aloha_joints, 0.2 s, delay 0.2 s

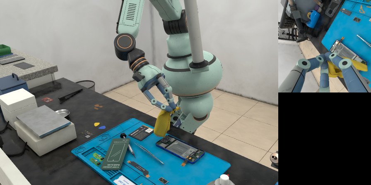R joints -66 41 91 62 45 63, 66 642 169, -55 53 -64, 46 -45 -77, 0, tips 0 -3 147, 7 4 150, -7 4 150. Torso joints 266. Camera 120 1379 557, 5 -91 -42, -100 -2 -7
[-1.152, 0.716, 1.589, 1.090, 0.788, 1.091, 0.00, 0.000, -0.003, 0.147, 0.007, 0.004, 0.150, -0.007, 0.004, 0.150, 0.266]

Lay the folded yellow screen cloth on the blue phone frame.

[-1.137, 0.715, 1.660, 1.146, 0.760, 0.992, 0.04, 0.000, 0.008, 0.141, -0.011, -0.006, 0.139, 0.011, -0.006, 0.139, 0.266]
